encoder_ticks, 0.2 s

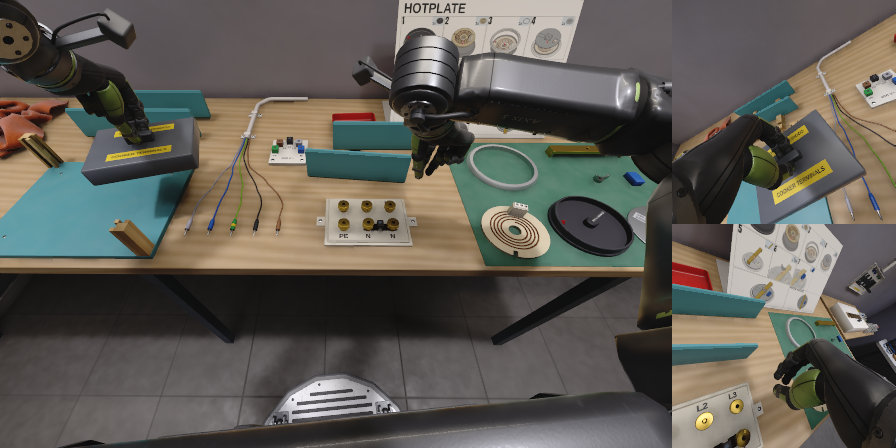R joints 98 39 -87 115 -113 116 -61, 463 -197 965, -1 0 -100, 63 -78 0, 4, tips 15 37 124, 24 56 125, 6 57 125, -10 40 66, -21 39 60. L joints 93 58 -71 104 67 -89 52, 529 298 1025, -1 0 -100, -98 -18 1, 9, tips 15 -35 124, 24 -59 125, 5 -59 125, -10 -43 56, -22 -41 51. Torso joints 340. Base. Head -5 53. Camera 97 -6 1300, 60 -5 -80, -8 -100 0
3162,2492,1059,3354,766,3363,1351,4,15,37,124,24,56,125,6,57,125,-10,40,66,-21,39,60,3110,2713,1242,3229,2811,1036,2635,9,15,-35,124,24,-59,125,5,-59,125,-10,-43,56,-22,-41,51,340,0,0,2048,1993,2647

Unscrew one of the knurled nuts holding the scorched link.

3248,2394,919,3316,933,3361,1651,4,15,37,125,24,56,125,6,57,125,-10,40,66,-21,39,60,3112,2712,1243,3227,2813,1033,2634,0,16,-53,117,23,-50,122,5,-49,120,-10,-44,55,-21,-41,51,338,0,0,2048,1993,2647
